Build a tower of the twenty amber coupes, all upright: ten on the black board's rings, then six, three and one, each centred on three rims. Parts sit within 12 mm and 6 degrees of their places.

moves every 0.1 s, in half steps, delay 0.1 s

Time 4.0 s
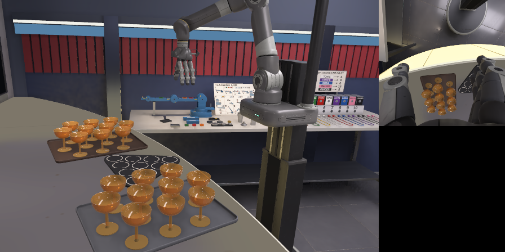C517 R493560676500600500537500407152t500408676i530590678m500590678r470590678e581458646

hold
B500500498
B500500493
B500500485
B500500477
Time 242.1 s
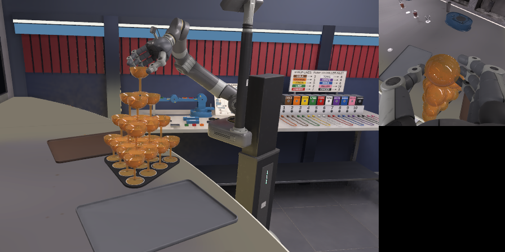C517 R453536566448558437422500563076t500450676i530545678m500550679r470545678e497541698

R500510500
hold
R498502501
hold
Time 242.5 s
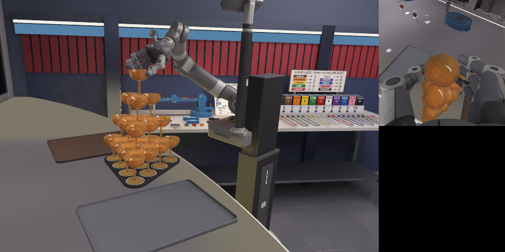C517 R452538566448557436423500564076t500450676i530545678m500550679r470545678e496543698

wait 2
R500500500502500499500t500501500m500498500
Rt500501500m500501500
Rt500498500i500502500m500502500r500502500
Rt500497500i500503500m500503500r500503500
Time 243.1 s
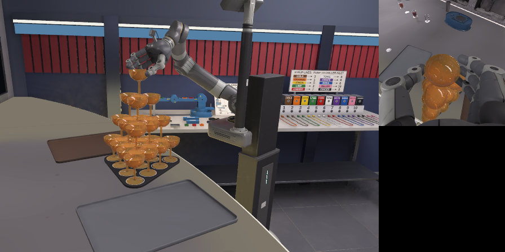C517 R452538566448557437423500564077t500450676i530545678m500551679r470545678e496542698

Rt500495500i500505500m500504500r500505500
R501498502t500492500i500510500m500508500r500510500
R504496505t500485500i500518500m500515500r500517500
R508494511t500484500i500518500m500515500r500518500
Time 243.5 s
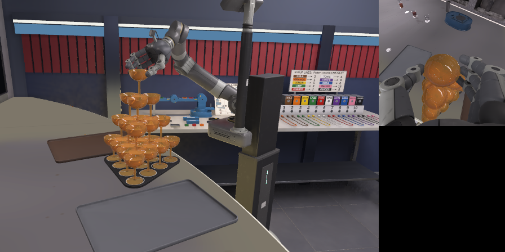C517 R452538566448557437423500564089t500444676i530552678m500556679r470552678e496542698

R520490523i500513500m500509499
R531484534
R543476550e522490541
R550474560e525492549
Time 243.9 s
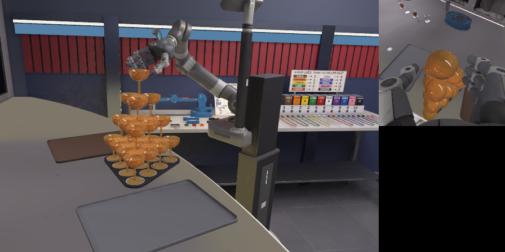C517 R458535572448557437423500564114t500431676i530567678m500568678r470567678e500540706

R554476567e530490555
R554476567e532492556
R544484554e528494544
R531492537e520496530
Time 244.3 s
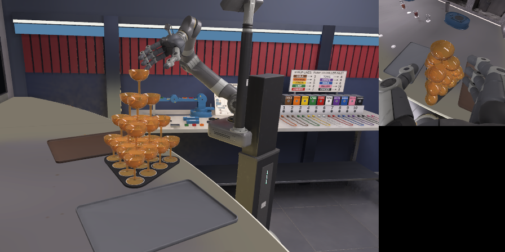C517 R469530587447557437423500564114t500430676i530568678m500568678r470568678e506539718

R516496518e510498513
Re501498502
hold
hold
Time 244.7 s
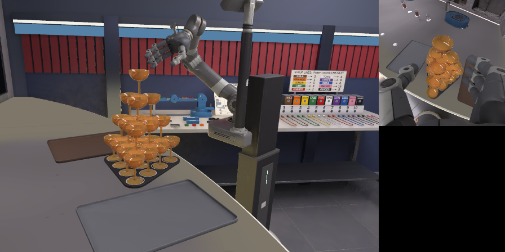C517 R472529590448557437423500564114t500430676i530568678m500568678r470568678e507539720

hold
hold
hold
hold
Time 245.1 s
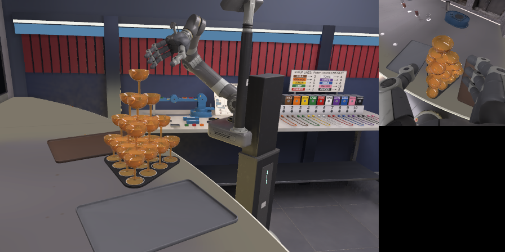C517 R472529590448557437423500564114t500430676i530568678m500568678r470568678e507539719

hold
hold
hold
hold
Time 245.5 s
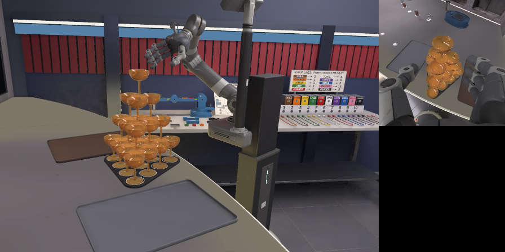C517 R472529590448557437423500564114t500430676i530568678m500568678r470568678e507539719

done
